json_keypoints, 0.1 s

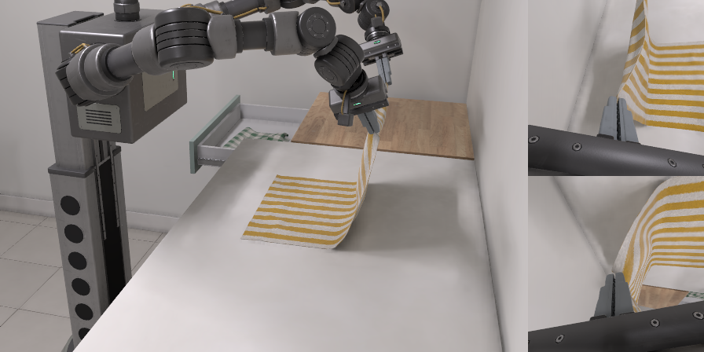R 710 -193 1150, 30 53 -79, -93 -2 -37, 2. L 701 191 1149, 30 -64 -71, -93 -2 -37, 2. Base. Camera 823 -1470 1596, -24 88 -41, 96 27 1
{"right": {"points": [673.5, -257.4, 1244.3, 720.1, -193.0, 1153.8, 700.1, -193.4, 1145.8]}, "left": {"points": [665.4, 267.3, 1234.4, 691.2, 190.4, 1145.3, 711.3, 190.9, 1153.3]}, "base": [0.0, 0.0, 0.000]}

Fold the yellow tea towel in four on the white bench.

{"right": {"points": [695.6, -255.3, 1237.9, 742.2, -191.0, 1147.4, 723.0, -191.4, 1139.6]}, "left": {"points": [688.3, 268.7, 1228.1, 715.4, 192.1, 1139.3, 734.0, 192.5, 1146.8]}}
